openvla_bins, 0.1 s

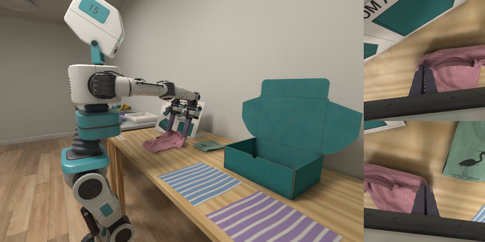R 21 92 1218, -24 97 3, 58 17 -79, 2. L -91 55 1384, -24 97 3, 53 15 -83, 3. Base. Camera 405, 0 -98 -20

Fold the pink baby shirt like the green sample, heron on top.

128 128 128 128 128 129 5 128 128 128 128 128 128 3 128 128 128
